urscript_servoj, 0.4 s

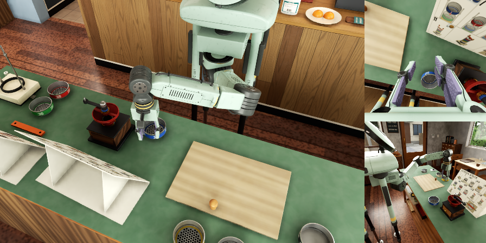R joints -35 111 68 94 -114 -109 99, 672 -139 1005, 0 0 -100, 23 -97 0, 45. Torso joints 560. Base. Camera 1274 217 1812, -63 -24 -74, -33 94 -2
servoj([-0.6030, 1.9389, 1.1815, 1.6466, -1.9921, -1.8995, 1.7226])
rq_move(158)
set_torso([0.560])
set_base([0.000, 0.000, 0.0000])

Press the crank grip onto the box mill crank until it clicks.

servoj([-0.8193, 1.8801, 1.2357, 1.6347, -1.9123, -1.8672, 1.6071])
set_torso([0.561])
set_base([0.000, 0.000, 0.0001])
